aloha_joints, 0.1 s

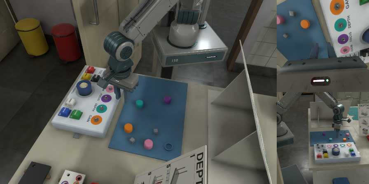R joints 18 39 -36 93 27 56 -25, 462 -368 84, 0 0 -100, -62 -79 0, 26. Torso joints 477. Camera 959 -401 645, -67 12 -73, 17 99 1
[0.307, 0.688, -0.630, 1.632, 0.465, 0.979, -0.429, 0.24, 0.477]

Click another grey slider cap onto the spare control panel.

[0.277, 0.780, -0.623, 1.490, 0.502, 1.030, -0.279, 0.24, 0.477]
